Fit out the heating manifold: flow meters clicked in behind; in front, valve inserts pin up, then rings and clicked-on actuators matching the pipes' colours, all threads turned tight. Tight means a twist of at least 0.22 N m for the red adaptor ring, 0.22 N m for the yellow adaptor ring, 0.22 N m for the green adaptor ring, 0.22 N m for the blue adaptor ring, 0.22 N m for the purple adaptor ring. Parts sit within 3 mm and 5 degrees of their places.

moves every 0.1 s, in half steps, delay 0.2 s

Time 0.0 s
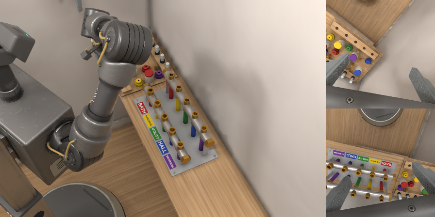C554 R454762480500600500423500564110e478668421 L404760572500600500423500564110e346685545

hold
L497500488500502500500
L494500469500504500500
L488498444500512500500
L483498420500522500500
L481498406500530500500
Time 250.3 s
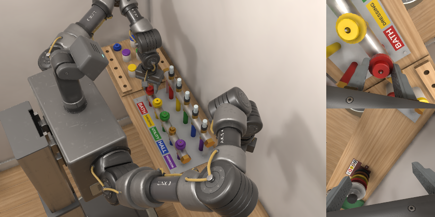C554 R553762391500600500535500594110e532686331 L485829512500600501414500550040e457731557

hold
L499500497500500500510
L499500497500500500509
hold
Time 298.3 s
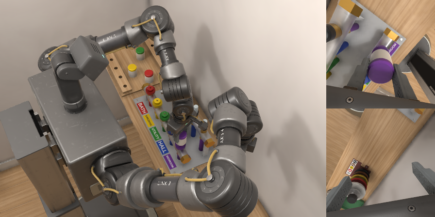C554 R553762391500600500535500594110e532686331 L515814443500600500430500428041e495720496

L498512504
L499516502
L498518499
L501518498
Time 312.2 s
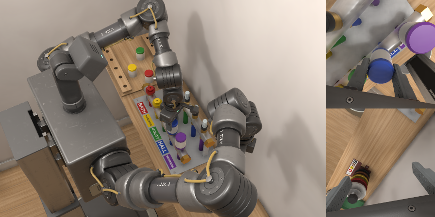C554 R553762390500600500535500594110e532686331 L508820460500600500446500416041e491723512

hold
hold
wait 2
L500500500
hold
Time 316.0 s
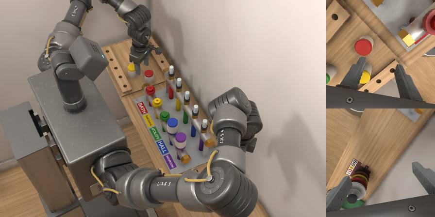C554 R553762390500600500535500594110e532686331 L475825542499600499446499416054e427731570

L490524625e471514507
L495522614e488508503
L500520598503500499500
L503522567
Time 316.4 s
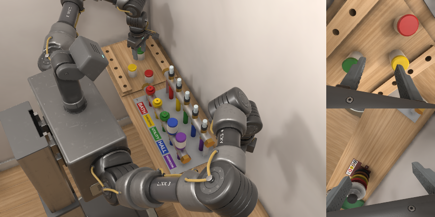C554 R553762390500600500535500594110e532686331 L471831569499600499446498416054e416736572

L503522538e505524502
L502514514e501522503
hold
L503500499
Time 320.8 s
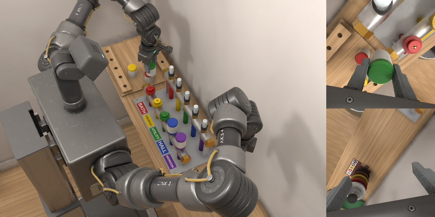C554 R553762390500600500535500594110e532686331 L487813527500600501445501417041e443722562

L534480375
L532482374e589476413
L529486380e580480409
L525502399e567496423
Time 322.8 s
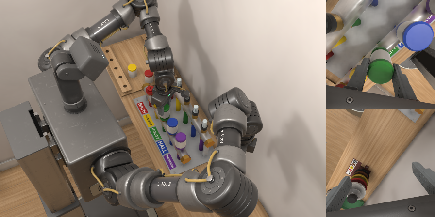C554 R553762390500600500535500594110e532686331 L500817477500600500444500417041e482722529

L500518500
L500522500
L499526502
L499526502
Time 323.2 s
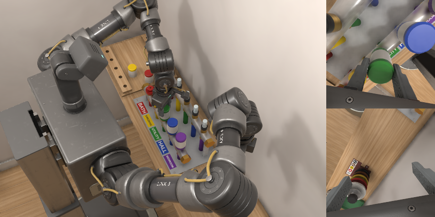C554 R553762390500600500535500594110e532686331 L500819477500600500444501417041e483724529

hold
hold
L498516499
L498506499
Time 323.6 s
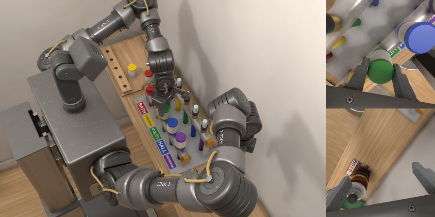C554 R553762390500600500535500594110e532686331 L500820477500600500444500417041e483724529

L498500499
L498496499
L498494499
hold
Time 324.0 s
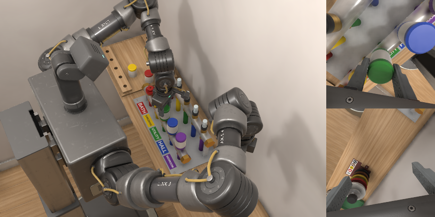C554 R553762390500600500535500594110e532686331 L500820477500600500444500417041e483724529

hold
L498498499
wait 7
L500500500500500500513
hold
hold
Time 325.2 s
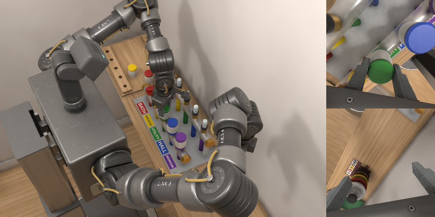C554 R553762390500600500535500594110e532686331 L500820477500600500444500417041e483724529

hold
L500500500
hold
hold
hold
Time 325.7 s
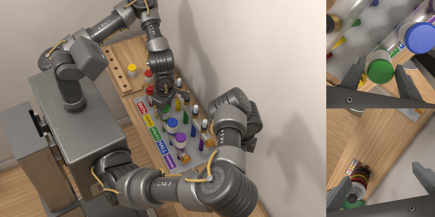C554 R553762390500600500535500594110e532686331 L500820477500600500444500417054e483724529

hold
L497500501
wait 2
L500496500
L500482500
L499464502
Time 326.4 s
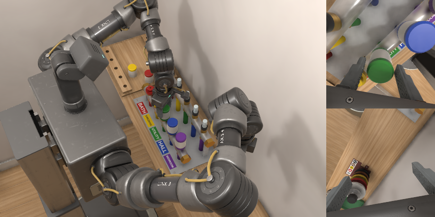C554 R553762390500600500535500594110e532686331 L500820477500600500444500417054e483724530

L496450505
L492446512
L482462536
L470484563
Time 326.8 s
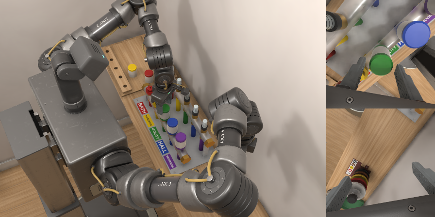C554 R553762390500600500535500594110e532686331 L500813478500600500444500417054e480719530

L459512593
L452530608499502502500e424522587
L447540614
L447540614
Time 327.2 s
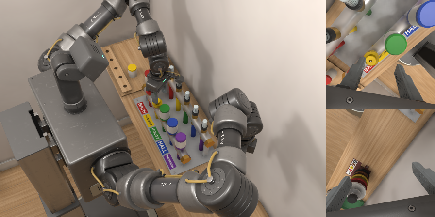C554 R553762390500600500535500594110e532686331 L494809490500600500444500417054e470717541

L446540612
L446540612502502501500
L448540612e393536559
L447540614e391534548
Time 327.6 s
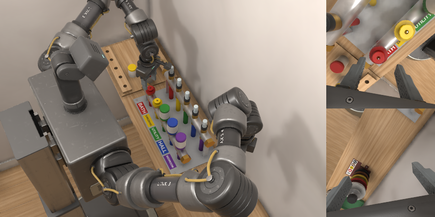C554 R553762390500600500535500594110e532686331 L484816511500600499443499418054e450725559

L446540616501502498500e384536540
L449538611
L453536602
L460536585502500501500
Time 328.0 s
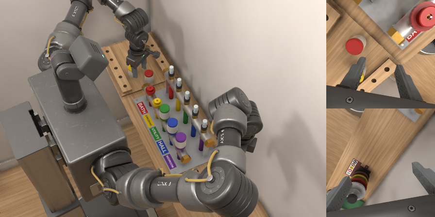C554 R553762390500600500535500594110e532686331 L472826538500600499442499418054e426733570

L474532558
L486526531
L494516513
hold
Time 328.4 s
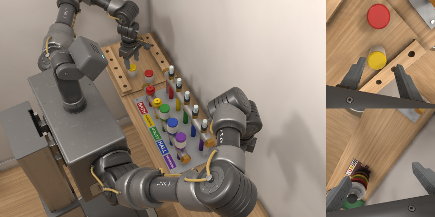C554 R553762391500600500535500594110e532686331 L463834556500600499442499418054e411740573

hold
hold
hold
L503500499
hold
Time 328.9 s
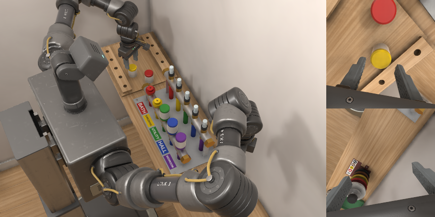C554 R553762390500600500535500594110e532686331 L462836557500600500442500418054e410741573

hold
L501498498
hold
hold
L500522500
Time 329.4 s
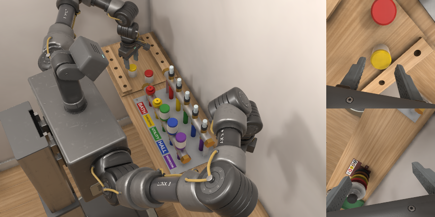C554 R553762390500600500535500594110e532686331 L463836557500600500442500418054e410741573

L498542499
L498554499
L500548500
L500530500
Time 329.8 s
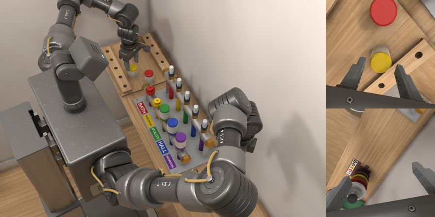C554 R553762390500600500535500594110e532686331 L462840557500600500442500418054e411743573

hold
hold
L500498500500500500477
hold
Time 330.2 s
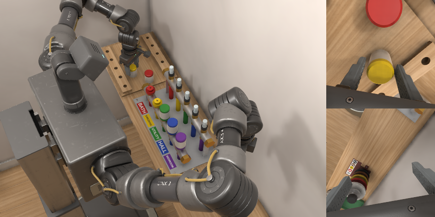C554 R553762391500600500535500594110e532686331 L462847557500600500442500418054e413747573

hold
hold
hold
hold
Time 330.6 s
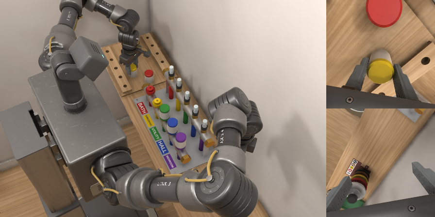C554 R553762390500600500535500594110e532686331 L463846557500600500442500418042e413747573

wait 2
L500484500
L500466500
L502444496
L506428487
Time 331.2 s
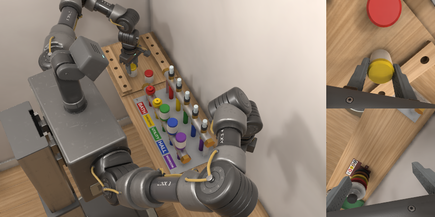C554 R553762391500600500535500594110e532686331 L463844557500600500442500419041e412746573

L515410465
L528406442e535442489
L539416417e565426481
L547434398e588426474
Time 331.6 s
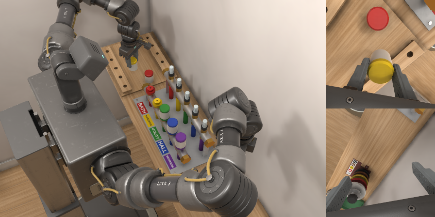C554 R553762391500600500535500594110e532686331 L465828552500600500442500418041e411739573

L553450386e605440466
L554462384e611454457
L554468384e613458447
L554470384e611460438
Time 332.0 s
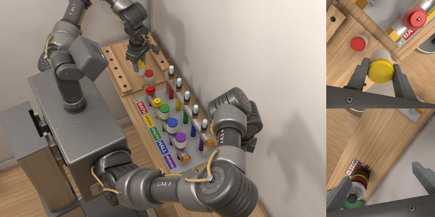C554 R553762390500600500535500594110e532686331 L475815531500600501442500418041e428725568

L554470384e604462433
L552474388
L543494408
L533514431
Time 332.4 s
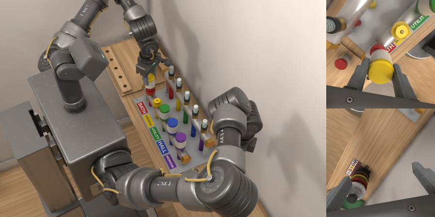C554 R553762390500600500535500594110e532686331 L485810510499600501442500418041e452717555

L517530462
L506534487
L500524500
hold
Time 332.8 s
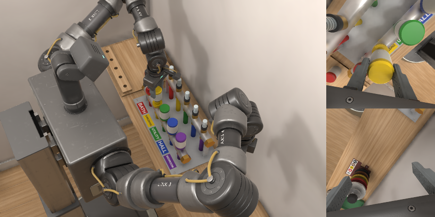C554 R553762390500600500535500594110e532686331 L493812494499600500442500418041e467717544

hold
hold
hold
hold
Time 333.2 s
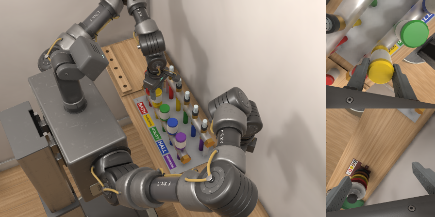C554 R553762390500600500535500594110e532686331 L493814494500600500442500418041e468720544

hold
L497500501
hold
hold
hold
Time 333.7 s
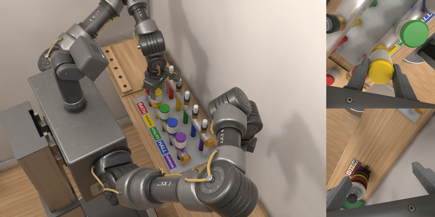C554 R553762390500600500535500594110e532686331 L492814494500600500442500418041e468720544

L502502501
L502504501
L500510500
L500512500
L500514500
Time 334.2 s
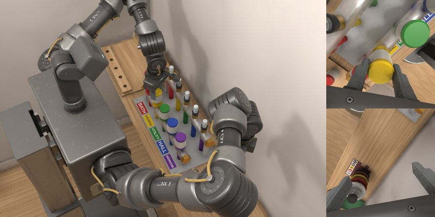C554 R553762390500600500535500594110e532686331 L493815495500600500442500418041e469720544

L500516500
L500516500
L500516500
L500514500
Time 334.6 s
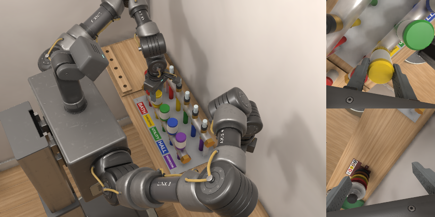C554 R553762390500600500535500594110e532686331 L493818495500600500442500418041e470723545

L500518500
L500522500e507514499
L500526500498500499500e504512500
L500526500e504514500
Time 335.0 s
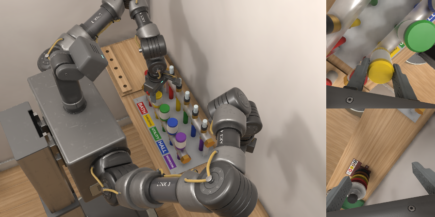C554 R553762390500600500535500594110e532686331 L493819495500600501442500418041e470724544

Le506520501
hold
hold
L499516502
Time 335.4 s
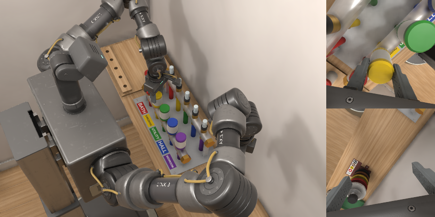C554 R553762390500600500535500594110e532686331 L493820494500600500442500418041e470723544

L497506501
L498500499
L500496500
hold
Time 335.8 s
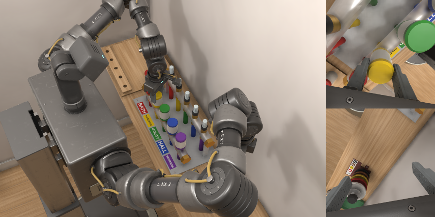C554 R553762390500600500535500594110e532686331 L493820494500600500442500418041e470723544

L500494500
hold
hold
L500500500500500500500
hold
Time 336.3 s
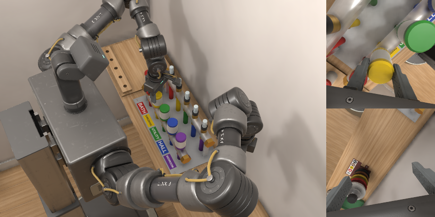C554 R553762390500600500535500594110e532686331 L493820494500600500442500418041e470723544

hold
hold
L500500500500500500512
hold
hold
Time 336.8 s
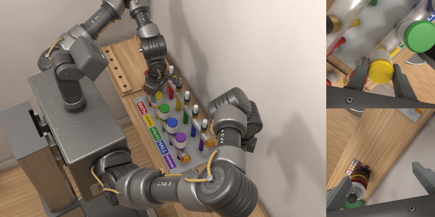C554 R553762390500600500535500594110e532686331 L493820494500600500442500418041e470723544

hold
hold
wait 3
L498482499
L497464501
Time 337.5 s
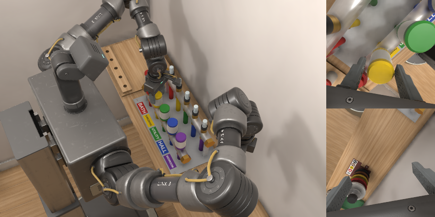C554 R553762390500600500535500594110e532686331 L493820494500600500442500418053e470723544

L498448505
L496446514
L492462538500494500500
L488486567500488500500
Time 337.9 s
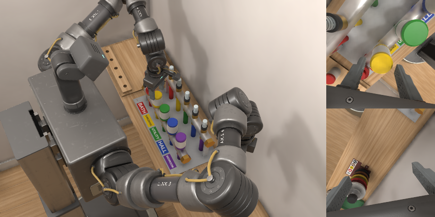C554 R553762390500600500535500594110e532686331 L493812495500600500442500418053e468719545

L483514597500482500500e429518561
L478532617500478500500e418530566
L476542623500474500500e414538565
L476544623501474498500
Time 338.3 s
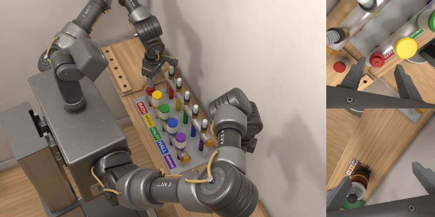C554 R553762390500600500535500594110e532686331 L490810511500600500450500413053e456717553

L478550619501474498500
L479558611502474501500
L484568589502478501500
L489574563502482501500
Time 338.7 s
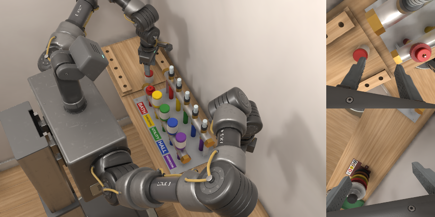C554 R553762390500600500535500594110e532686331 L484820536500600499468499405053e438726565

L495562535
L498544514501496498500e501522503
L502522501
hold
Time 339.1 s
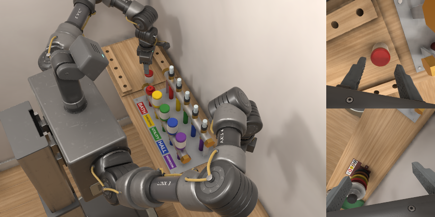C554 R553762391500600500535500594110e532686331 L482834548500600500478500402053e432737569

hold
hold
hold
hold
hold
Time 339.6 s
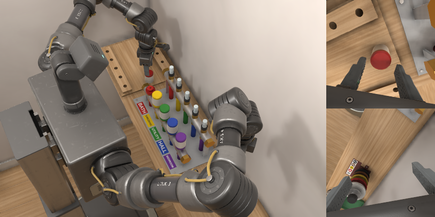C554 R553762390500600500535500594110e532686331 L482836548501600500478500402053e433738569

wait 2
L501520498
L501542498
L498552499
L500548500
L500530500
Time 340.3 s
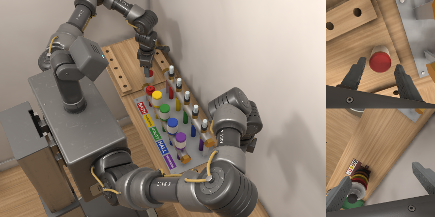C554 R553762390500600500535500594110e532686331 L482840548500600500478500402053e434740569

hold
hold
L498498499500498500478
hold
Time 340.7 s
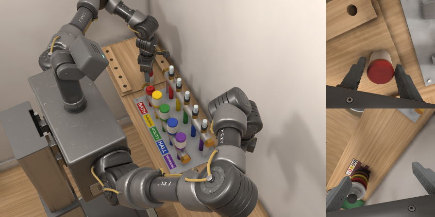C554 R553762390500600500535500594110e532686331 L482847548500600500478500402053e435745569

hold
hold
hold
hold
